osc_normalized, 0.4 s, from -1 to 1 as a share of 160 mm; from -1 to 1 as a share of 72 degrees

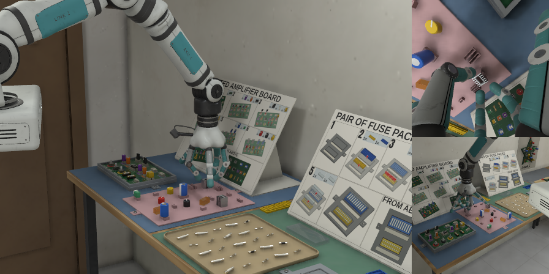R 613 288 38, 0 0 -100, 99 16 0, 35, tips 0 -26 146, 113 -37 129, 15 21 146, -15 20 146, -113 -37 129. Base. Camera 214 -1444 650, 21 94 -27, 98 -22 0

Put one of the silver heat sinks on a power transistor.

[0.000, 0.004, -0.066, 0.000, 0.000, 0.000, 0.55, 0.000, 0.000, 0.000, 0.000, 0.000, 0.000, 0.000, 0.000, 0.000, 0.000, 0.000, 0.000, 0.000, 0.000, 0.000, 0.000, 0.000, 0.000]
